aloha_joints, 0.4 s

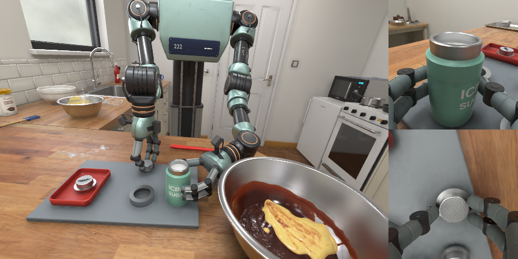R joints 22 -9 86 -9 -109 -156, 528 -179 952, -1 0 -100, -92 40 1, 34, tips 0 -26 146, 12 25 147, -12 25 147. L joints 32 -12 37 83 -52 -18, 651 -86 967, 45 -87 -17, -89 -46 0, 51, tips 0 34 145, 12 -34 146, -12 -34 146. Torso joints 849. Base. Camera 990 -114 1249, -91 15 -38, 13 99 6
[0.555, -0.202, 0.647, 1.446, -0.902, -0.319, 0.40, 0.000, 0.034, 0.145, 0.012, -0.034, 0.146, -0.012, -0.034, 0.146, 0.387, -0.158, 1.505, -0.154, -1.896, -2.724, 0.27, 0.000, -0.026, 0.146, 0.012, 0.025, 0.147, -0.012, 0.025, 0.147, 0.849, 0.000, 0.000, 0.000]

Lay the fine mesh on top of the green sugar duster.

[0.555, -0.202, 0.647, 1.446, -0.902, -0.319, 0.29, 0.000, 0.000, 0.132, 0.012, -0.006, 0.138, -0.012, -0.006, 0.138, 0.383, -0.156, 1.492, -0.151, -1.878, -2.722, 0.11, 0.000, -0.014, 0.142, 0.012, 0.015, 0.144, -0.012, 0.015, 0.144, 0.849, 0.000, 0.000, 0.000]
